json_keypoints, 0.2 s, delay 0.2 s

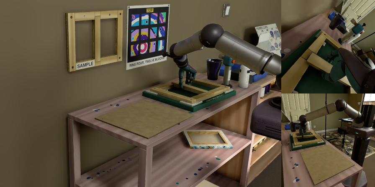R 669 -256 53, 0 0 -100, -8 -100 0, 40, tips 15 15 124, 24 70 125, 6 70 125, -10 42 56, -22 41 51. Base. Camera -258 1336 584, 58 -75 -31, -78 -62 3
{"arm": {"points": [668.8, -256.1, 172.8, 671.2, -226.8, 52.7, 666.4, -286.1, 52.9], "thumb": [14.6, 15.1, 124.4], "index": [24.0, 69.6, 125.4], "middle": [6.3, 69.8, 125.1], "ring": [-10.4, 42.0, 56.3], "little": [-21.9, 41.1, 51.0]}, "base": [0.0, 0.0, 0.000]}

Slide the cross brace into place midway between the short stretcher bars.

{"arm": {"points": [687.0, -261.2, 196.4, 684.4, -232.6, 75.7, 690.3, -295.5, 77.2], "thumb": [14.6, 17.1, 124.4], "index": [24.1, 75.5, 125.4], "middle": [6.3, 75.8, 125.2], "ring": [-10.1, 39.9, 61.7], "little": [-21.6, 39.6, 56.5]}, "base": [0.0, 0.1, 0.000]}
